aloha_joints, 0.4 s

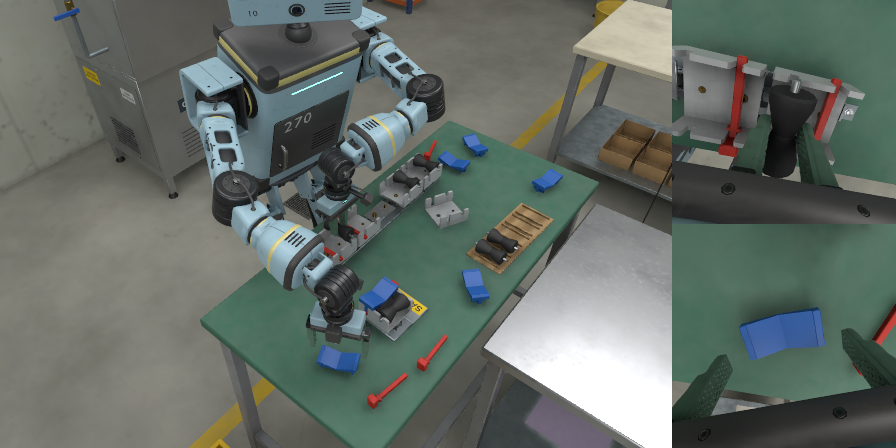R joints 101 30 -100 44 96 -78 -111, 635 -351 77, 0 0 -100, 82 57 -1, 110. L joints 107 -8 -102 88 91 -78 105, 363 -124 106, 0 0 -100, 17 -99 0, 27. Torso joints 479. Base. Camera 1202 -788 1150, -57 44 -69, 63 77 -3
[1.870, -0.138, -1.778, 1.530, 1.587, -1.367, 1.833, 0.25, 1.764, 0.520, -1.744, 0.762, 1.671, -1.366, -1.941, 1.00, 0.479, 0.000, 0.000, 0.000]

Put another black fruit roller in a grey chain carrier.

[1.864, -0.131, -1.778, 1.531, 1.583, -1.359, 1.827, 0.19, 1.744, 0.510, -1.740, 0.740, 1.667, -1.351, -1.951, 1.00, 0.479, 0.000, 0.000, 0.000]
